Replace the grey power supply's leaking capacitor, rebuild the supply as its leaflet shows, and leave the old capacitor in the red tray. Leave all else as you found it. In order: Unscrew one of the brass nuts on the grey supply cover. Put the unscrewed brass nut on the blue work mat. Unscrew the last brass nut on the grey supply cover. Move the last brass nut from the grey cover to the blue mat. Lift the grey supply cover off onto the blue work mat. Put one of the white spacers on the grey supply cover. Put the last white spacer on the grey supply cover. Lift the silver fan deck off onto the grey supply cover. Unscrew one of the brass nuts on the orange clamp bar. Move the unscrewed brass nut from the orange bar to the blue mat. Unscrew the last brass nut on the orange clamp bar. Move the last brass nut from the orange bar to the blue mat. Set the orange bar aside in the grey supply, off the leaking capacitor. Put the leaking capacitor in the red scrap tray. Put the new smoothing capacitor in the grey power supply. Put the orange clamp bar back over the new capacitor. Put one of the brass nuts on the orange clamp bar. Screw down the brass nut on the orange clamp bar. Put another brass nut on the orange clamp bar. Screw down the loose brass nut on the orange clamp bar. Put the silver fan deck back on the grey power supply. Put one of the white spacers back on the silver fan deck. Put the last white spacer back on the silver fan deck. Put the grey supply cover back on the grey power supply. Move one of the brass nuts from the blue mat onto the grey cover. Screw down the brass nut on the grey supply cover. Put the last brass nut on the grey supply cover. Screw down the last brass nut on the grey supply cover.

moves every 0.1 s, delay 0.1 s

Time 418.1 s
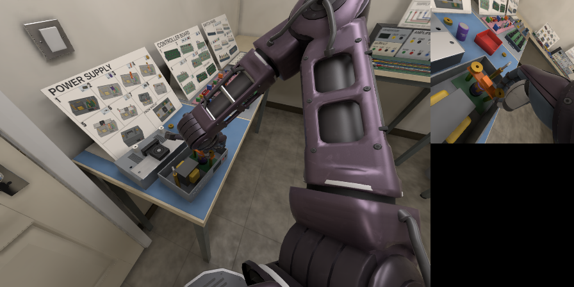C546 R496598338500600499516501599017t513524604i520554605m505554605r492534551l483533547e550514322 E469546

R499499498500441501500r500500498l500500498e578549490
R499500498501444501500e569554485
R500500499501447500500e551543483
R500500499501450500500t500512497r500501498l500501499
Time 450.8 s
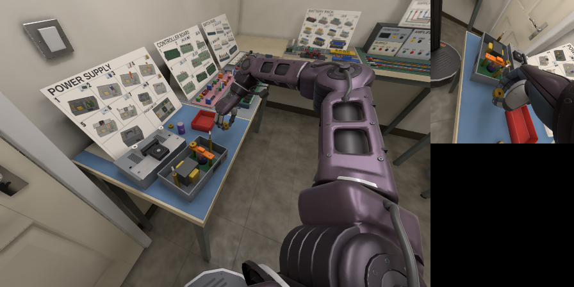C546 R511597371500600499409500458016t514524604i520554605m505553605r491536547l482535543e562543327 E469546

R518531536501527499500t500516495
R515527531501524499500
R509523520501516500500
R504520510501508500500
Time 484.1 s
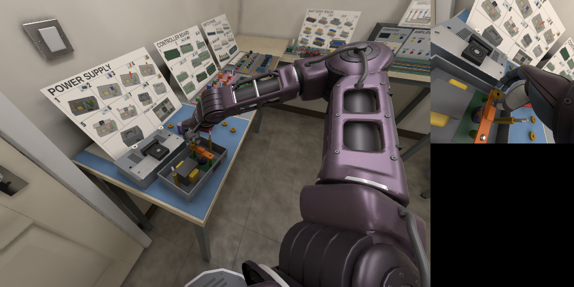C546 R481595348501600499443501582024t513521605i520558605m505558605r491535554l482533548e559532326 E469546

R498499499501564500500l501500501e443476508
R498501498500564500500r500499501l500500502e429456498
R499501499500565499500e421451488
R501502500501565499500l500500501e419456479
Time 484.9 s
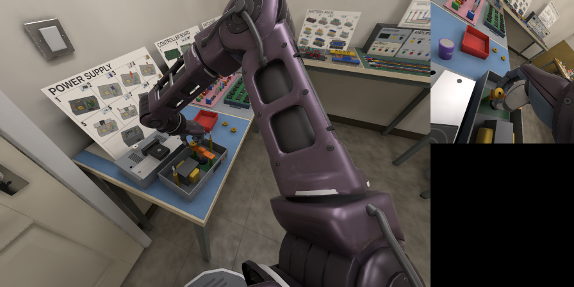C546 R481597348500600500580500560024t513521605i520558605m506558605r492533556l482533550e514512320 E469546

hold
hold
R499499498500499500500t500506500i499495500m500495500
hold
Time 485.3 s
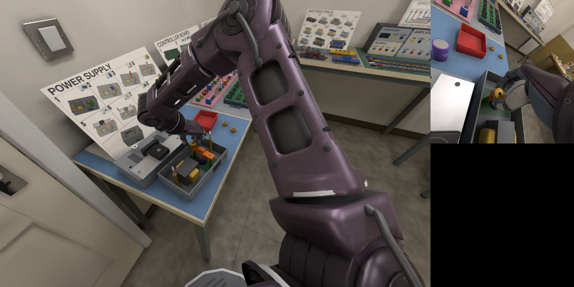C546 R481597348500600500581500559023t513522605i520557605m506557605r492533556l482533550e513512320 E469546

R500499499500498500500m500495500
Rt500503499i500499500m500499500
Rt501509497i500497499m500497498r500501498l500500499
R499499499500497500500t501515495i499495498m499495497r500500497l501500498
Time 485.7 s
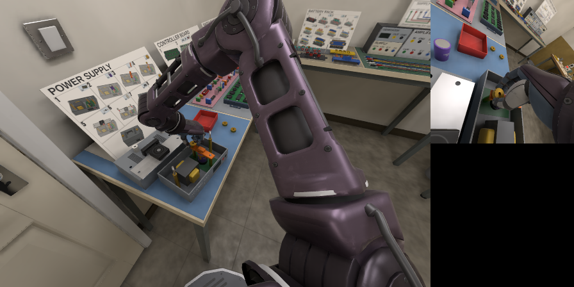C546 R481597348500600500580500560019t513523605i520555606m506555606r492533556l482533550e513512320 E469546

R500499499500486500500t501515495i499494498m499494497
R500499499501474500500t501515496i499493498m500493498r500500498l501500498
R500499499501459500500r500500498l501500498
R500499499500447500500r500500498e546502509
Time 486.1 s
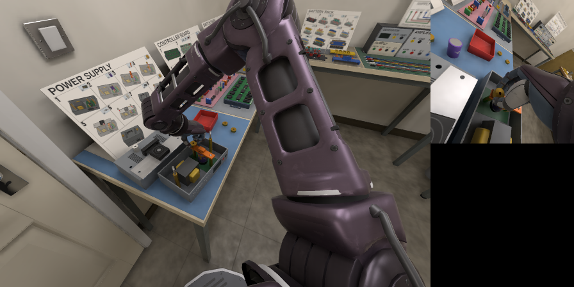C546 R481597348500600500556500583017t513525605i520554605m505554605r492534552l483533547e519510320 E469546

R500500499499441500500r500500498l500500498e566520517
R499500499500440501500e578536518
R499499499500440501500r500500498l500500498e579548512
R499499499501441501500e573552504
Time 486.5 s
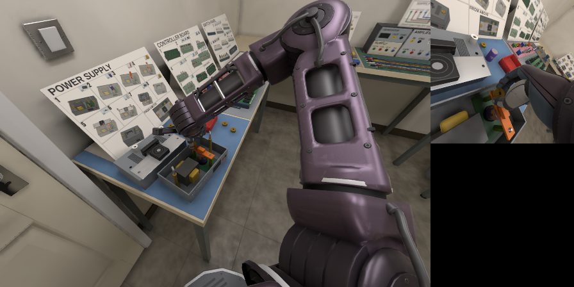C546 R480597348500600499479501598017t513525605i520554605m506555605r492533550l482533545e546521326 E469546

R500499499501442500500r500501498l500501498e560545497
R500500499501443500500
R500500499500448500500
R499499499500454501500
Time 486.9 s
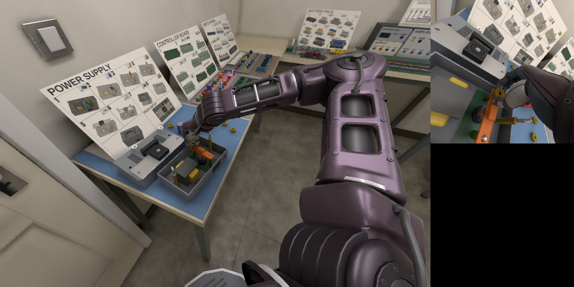C546 R481597348501600499417501556017t513525605i520554605m506555605r492534548l482534544e563533324 E469546

R499500500500457500500r500501499l500501499
R499500500501458500500
R499500499501456500500
R499500499500453501500
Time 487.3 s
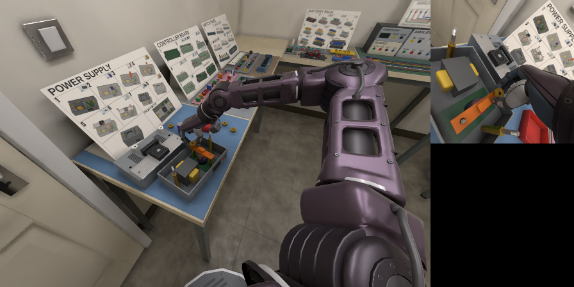C546 R481597348501600500400501509017t514525605i520554605m506554605r492535548l482535543e563536325 E469546

R499500499500447500500t499514495r499501499
R499499498500443500500
R499500498500443500500e459509513
R499500498499448500500e455497510
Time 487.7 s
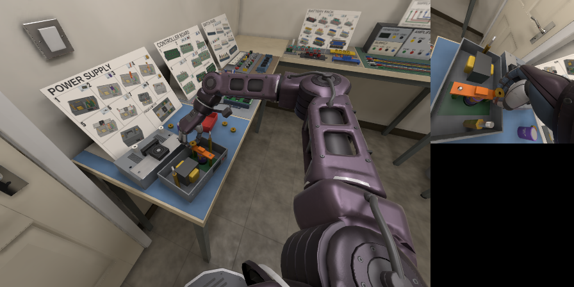C546 R481597348500600500425500434017t513525604i520554605m506554605r491536547l482535543e551544330 E469546

R499499498500464500500e464488506
hold
hold
hold
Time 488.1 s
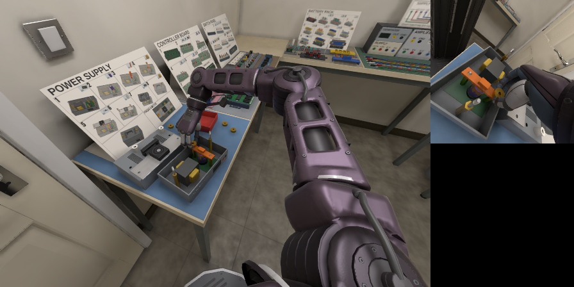C546 R481597348500600499449499414017t513524604i520554605m506554605r491536547l482535543e542542332 E469546

R500499498501502499500t500513497i499495499m499495498
R500499499500507500500t500505499i500498500m500498499
R500495499500527500500t500499500i500501500m500501500
R500492499501549500500t500497500i500503500m501503500e542488489
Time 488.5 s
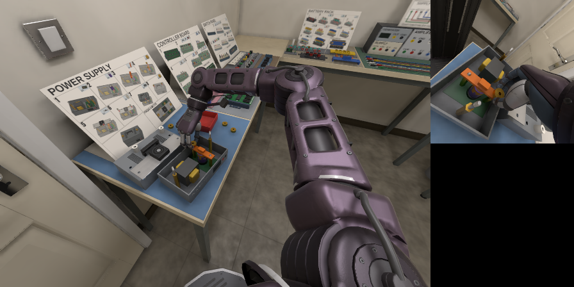C546 R481597348500600500443500418018t512524605i520554605m505554605r491536547l482535543e543541332 E469546

R500492499501561500500t501497500i500503500m500503500e548483484
R500496498500562500500e539480483
R499499498500553501500i500501500m500502500r500500501l500499502e526478485
R499499498500543501500m500501500r500498505l500498505
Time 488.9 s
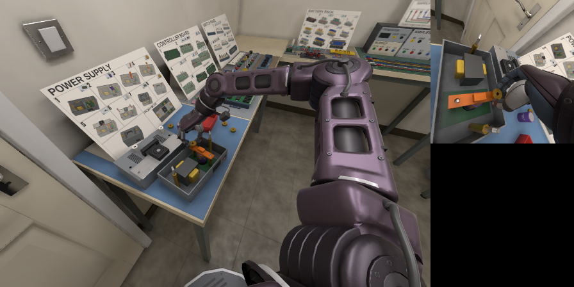C546 R480595348501600500400501491024t513521605i520557605m506558605r491536547l482535543e560533325 E469546

R499499499500538501500r500499504l500499504
R499499498499536500500i500501500e496472492
R499499498499535500500r501498503l501500501e496485496
R499500498500535500500r501498503l501500501e502501500
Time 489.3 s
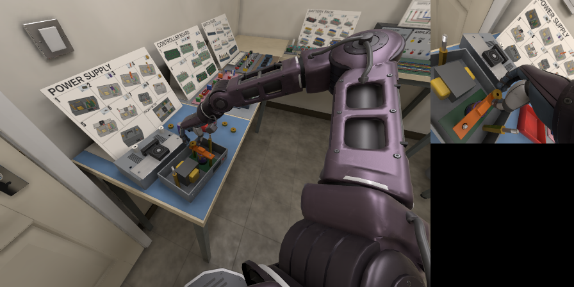C546 R481595348501600499408501539025t513521605i520558605m506558605r491534552l481533547e560524322 E469546

R499500500501535500500e503516505
R499499501501543500500l500500501e497526510
R499499501500554500500r500501501l500500501e483520513
R499499500500562501500l500500501e463503513
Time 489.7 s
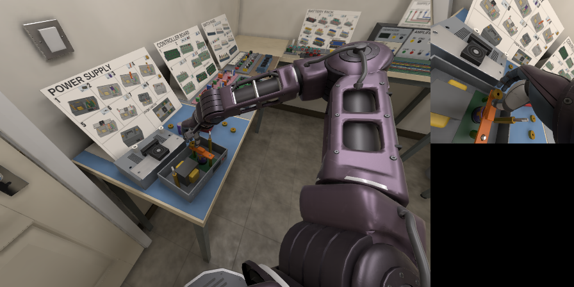C546 R481595348501600499445501584025t513521605i520558605m506558605r492533554l482533548e558531326 E469546

R498499499501565500500r500501501l500500502e444479509
R498500498500564499500e430460499
R499501499500565499500e421452488
R501503500501566499500e419456479
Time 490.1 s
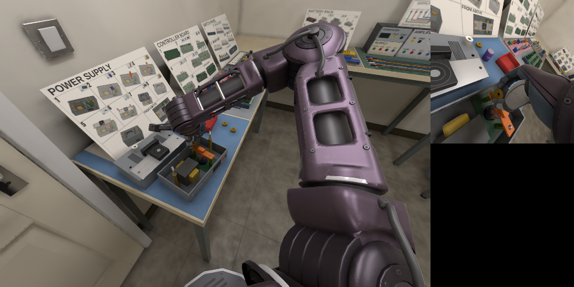C546 R480596348500600499529501596025t513521605i520558605m506558605r492534555l482533550e533519326 E469546

R501504500501564499500e427473478
R500503500501548499500e451490485
R499500500500524500500
R500500500500507500500
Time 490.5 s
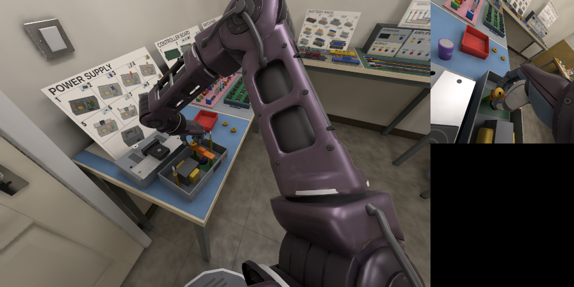C546 R481597348500600500580500560025t513521605i520558605m506558605r492534555l482533550e514512320 E469546

R501499499
hold
Rt500506500i500494500m500495500
R499499499500499500500
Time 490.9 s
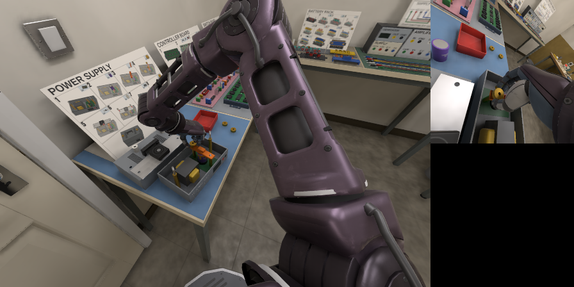C546 R481597348500600500581500559023t513521605i520557605m506557605r492534555l482533550e514512320 E469546

Ri500494500m500495500
R500499499500498500500t500503499i499498499m500499499
Rt500508497i499496498m500497498l501500499
Rt501514496i499494498m499495498r500500498l501500498
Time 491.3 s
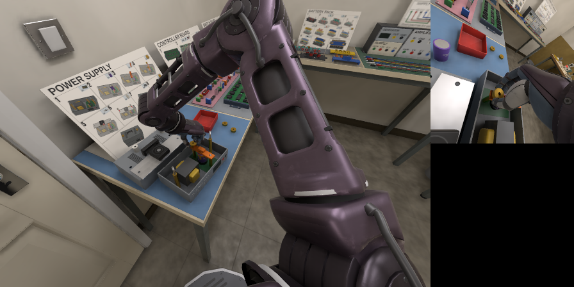C546 R481597348500600500580500560019t513523605i520554605m506555605r492534555l482533550e514512320 E469546

R499499499500495500500t501516495i499493498m499493497
R499499499500484500500t501515496m499494498r500500497l500500498
R500499499500471500500t500513496i499494498m500495498l500500498
R500499499500456500500r499500498
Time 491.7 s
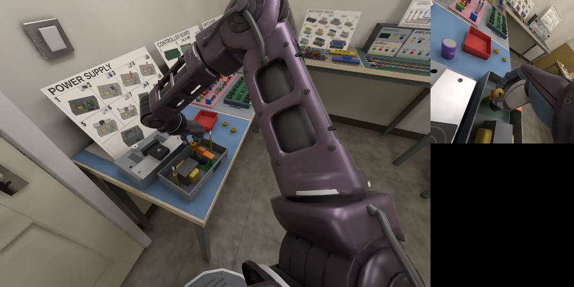C546 R481597348500600500566500575017t513524604i520554605m505554605r492534552l482533547e517511320 E469546

R500499498500446500500t500511497i499495499r499500498l500500498e547503508
R500500498500440500500m500496499r500500498e567521516
R500500498500440501500t500512496i499494498m500495498r500500498l500500498e579539517
R500499499500440501500t500513496i499492498m500494498r500501498e579550511
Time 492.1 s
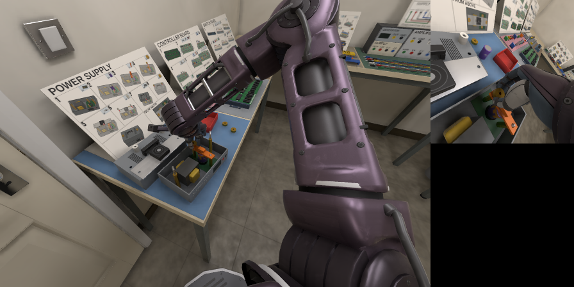C546 R481597348501600499495501600017t513525604i520554605m505555605r492534550l482533545e540518325 E469546

R499499499500441501500t500514496m500493498r500501498l500501498e571552503
R500499499501442501500m500493497e556543496
R501500499500445501500r500501498
R500500500500450500500l500501499
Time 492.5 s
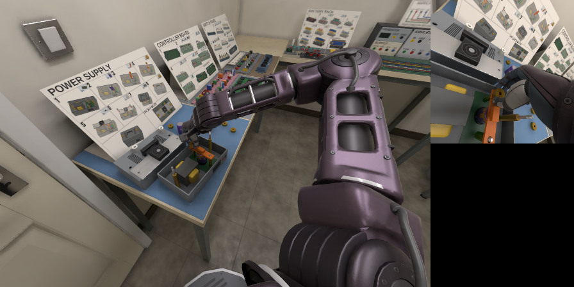C546 R480597348501600500432501573017t513525604i521554605m505555605r492534548l482534544e559532325 E469546

R500499500500455501500
R500499500500458501500
R500500501500457501500
R499500500500456500500
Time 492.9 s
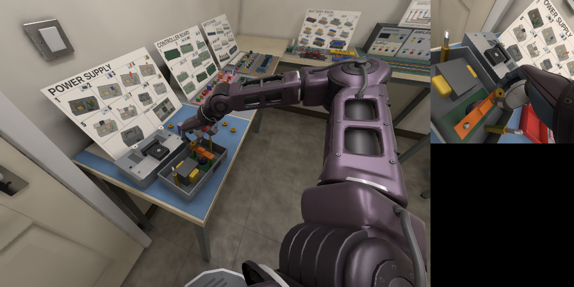C546 R481597348501600500402501520017t513525604i521554606m505555605r492535547l482535543e564535324 E469546

R499499500500452500500
R499499499500447500500
R499500499500444500500
R499500498499445500500e457507513
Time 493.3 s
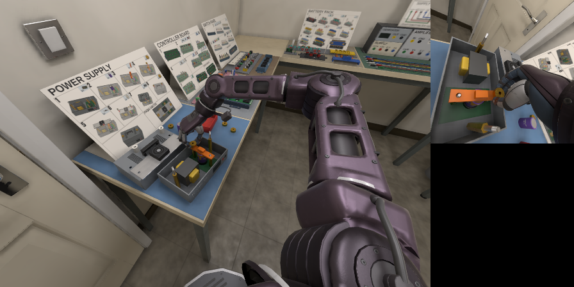C546 R481597348500600500416501446017t513525604i521554606m505554605r492535547l482535543e555544329 E469546

R499500498499451500500e455495510
R499499498500467500500e466489506
R499499498501485500500
hold
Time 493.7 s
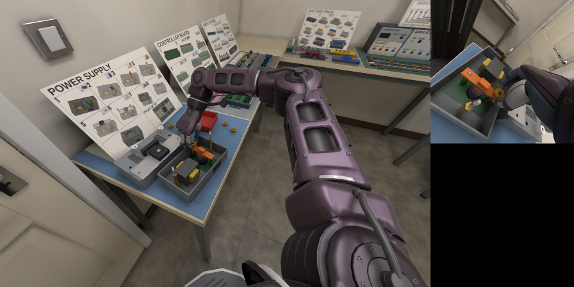C546 R481597348500600499448499414017t514525604i521554606m505554605r492535547l482535543e543542332 E469546

hold
R500499499500502499500t499511497i498494498m500496499r500501500
R500498499500508499500t500504499i499498499m500498499
R500495499501528500500t500499500i500501500m500501500r500499500
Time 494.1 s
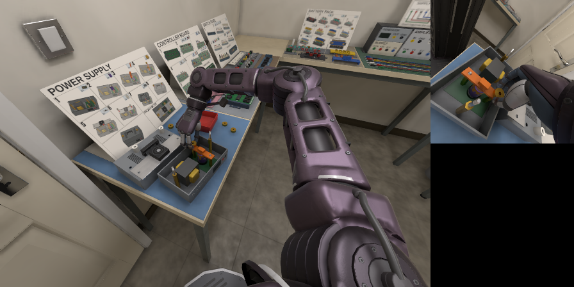C546 R481597348500600499446500416018t513524605i520554606m505554605r492536547l482535543e543542332 E469546

R500492499501549500500t500497500i501503500m500503500r500499500e542487489
R500492499500561500500t500497500i500503500m500503500e547482484
R500495498500563500500i500502500e539479483
R499498498500553501500i500502500m500501500r500500501l500500501e526478485
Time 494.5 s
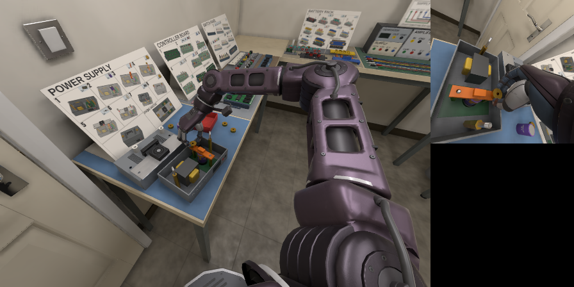C546 R481595349502600500404502474024t513521605i521558606m505557605r492535547l482535543e558536327 E469546

R498499498500543502500i500501500r500500503
R499499499500537501500r500499503l501498504
R499499498500536500500r500499506l501497504e499478493
R499499498499536500500i499500500l501499504e500492497
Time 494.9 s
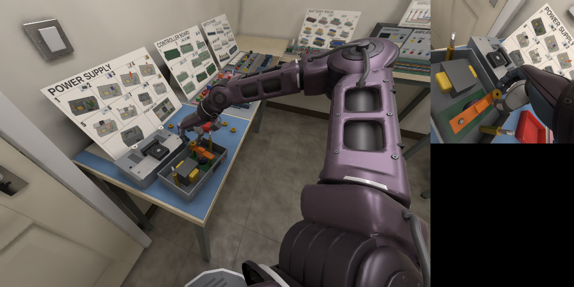C546 R481595348501600500404501528025t513520605i521558606m505558605r492534551l482533546e561525323 E469546

R499500498500537500500l500500503e503507501
R500500500500538500500r500500502l500500502e502518505
R499499501501547500500e494523510
R499499501501557500500r500500501l500500501
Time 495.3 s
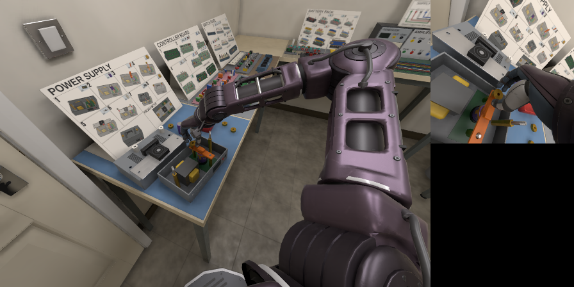C546 R481595348501600499432501573025t513520605i520559606m505558605r492534555l482533549e561530325 E469546

R498500500501563500500e457494513
R498501499500564500500e440472507
R498504499500564500500e428460498
R500506500501562499500e423457489
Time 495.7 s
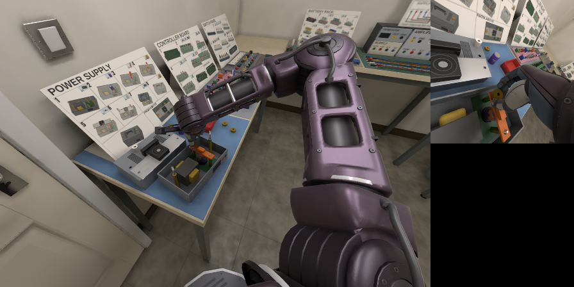C546 R480596348499600499511501599025t513520605i520559606m505558605r492534555l482533550e540523327 E469546

R500503500501543499500e445471488
R500500500501520499500
hold
hold
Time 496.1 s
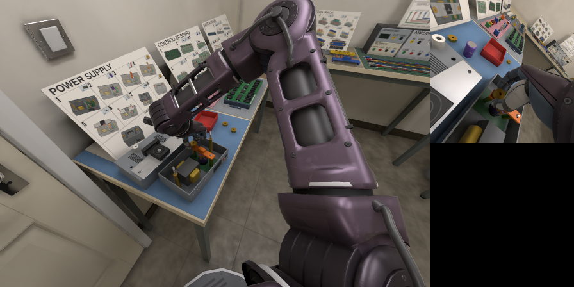C546 R481597349500600500547500588025t513520605i520559606m505558605r492534555l482533550e527516324 E469546

hold
R499499498t499505500i500494500m500496500
Re498495497
R500499499500499500500t500505500i500494500m500496501
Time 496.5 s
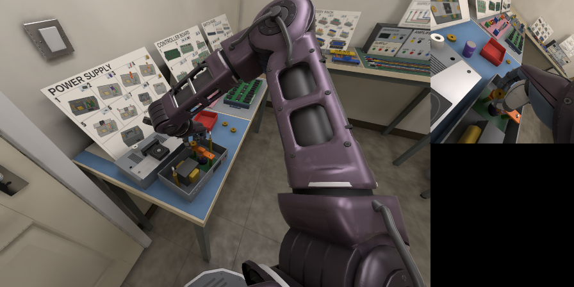C546 R481597348500600500547500588020t513523605i520555606m505555605r492534555l482533550e526515324 E469546

R500499499500498500500t500500499i500498499
Rt501508498i500496499m500498499
R500500499500497500500t501515496i499493498m500495497r500500498l500500498
R499500499500487500500t502520494i499490497m500493496l501500498
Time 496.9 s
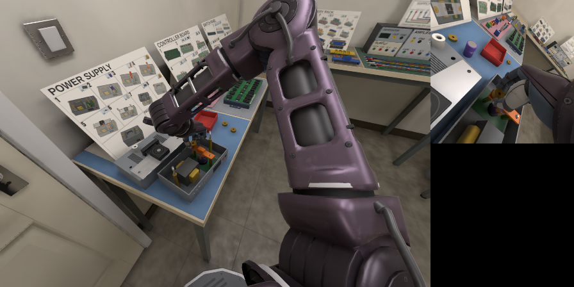C546 R481597348500600500545500590018t513524604i520554606m505554605r492534555l482533549e526514323 E469546

R500499499500474500500r500500497
R500499499500459500500i498490497m500492497l501500498e541510505
R500500499500447500500t501518494r500500498e563528509
R499500499500442501500r500500498l500500498e572545508
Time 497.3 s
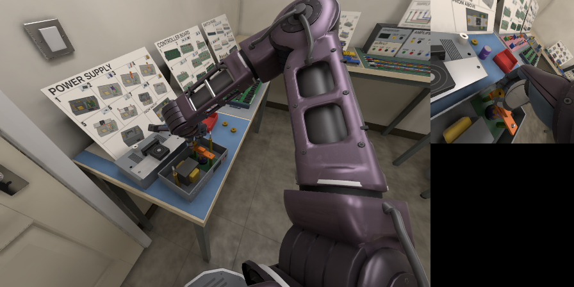C546 R481597348501600499496501600016t513525604i520553606m505554605r492534552l483533547e541519326 E469546

R500499499500441501500r500500498l500500498e569550501
R500499499501442500500e556543495
R500500499501445500500r500500498l500500498
R500500499500449500500
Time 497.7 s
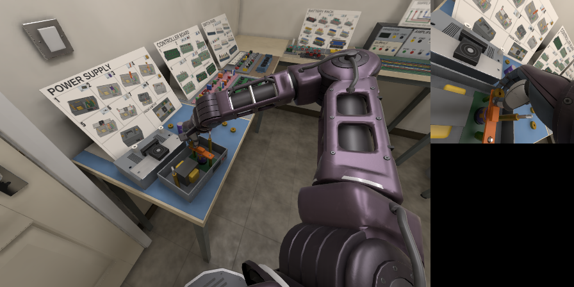C546 R481597348501600500426501568016t513525604i520554606m505554605r492533550l482533545e562534325 E469546

R500499500500454501500
R499499500500457501500r499501499l500501499e506519501
R499499500500455500500e501530505
R500500500500452500500
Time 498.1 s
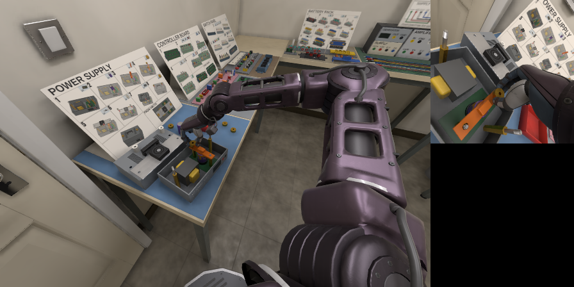C546 R481597348501600500401501513016t513525604i520554606m505554605r492534548l482534543e565541325 E469546

R500499499500447500500
R499499499500443500500r500501499l500501499
R499499499500447501500e463509514
R499499499500457501500
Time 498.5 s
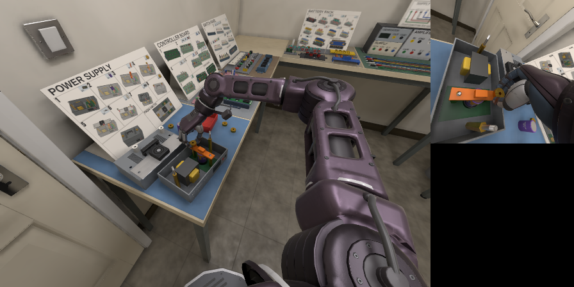C546 R481597348500600500413500451016t513525604i520554606m505554605r491535548l482535543e558546328 E469546

R499498498500465500500e468494508
R499499498500468499500e467481505
R499499499501478499500e475477502
R499499499501489500500
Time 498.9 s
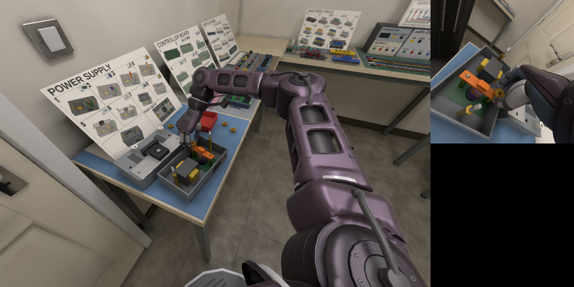C546 R481596348500600499447500415016t513525604i520554606m505554605r492535547l482535542e543542332 E469546

hold
hold
hold
R500492499e500492499
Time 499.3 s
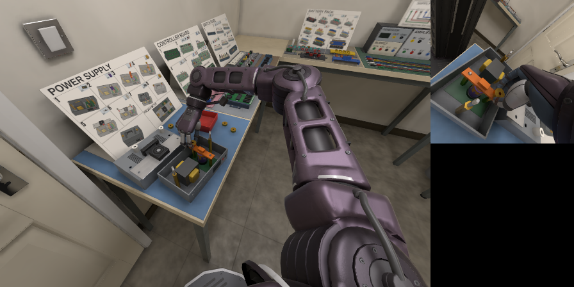C546 R481596348500600500450500414016t513525604i520554606m505554605r492535547l482535542e542541332 E469546

R499487501500503500500e499486498
R497489507500509500500
R494496515500517499500
R491501526500527499500
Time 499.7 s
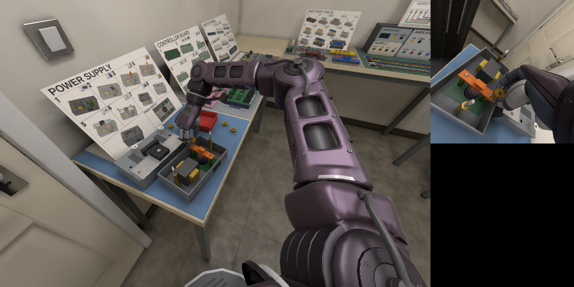C546 R479593352500600500440500420016t513525604i520554606m505554605r492535547l482535542e541538331 E469546

R488504535501535500500t500517494r500501499
R487506540501540500500
R486506541501542500500e498512502
R485506542501543500500e494509502
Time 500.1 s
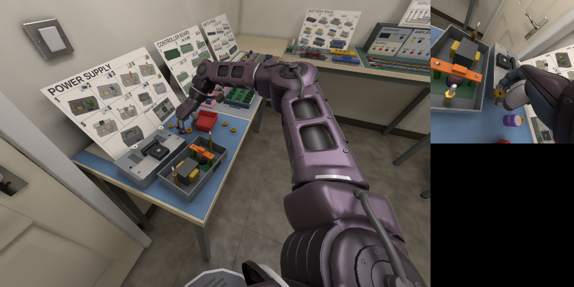C546 R474595366501600500409500460016t512525604i520553606m505554605r492536547l482535542e540541332 E469546

R485506543501543500500
R485506543501543500500
R486507542501543501500
R486512541501542501500
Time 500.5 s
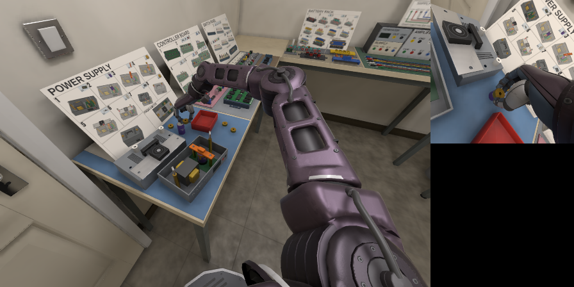C546 R469598384500600499401501517016t512525604i520553606m505554605r492536547l482535542e534542332 E469546

R486517540501540500500
R487524534501535500500
R490530527501528500500
R494528516501517500500
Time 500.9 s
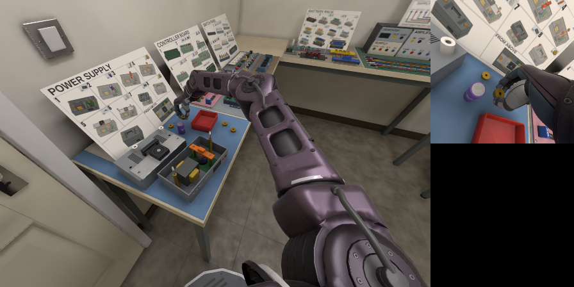C546 R464607397500600499420500560016t512525604i520553606m505554605r492536547l482535542e521548332 E469546

R497523507501509500500
R499516502
R500510499
R500505499
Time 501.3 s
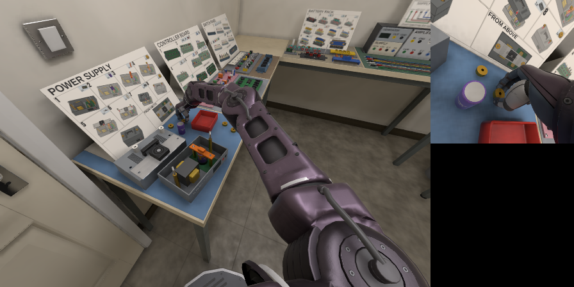C546 R463614400500600500425500566016t512525604i520553606m505554605r492536547l482535542e517554331 E469546

Rt503517494
hold
hold
Rt501509498i499495499m500496499
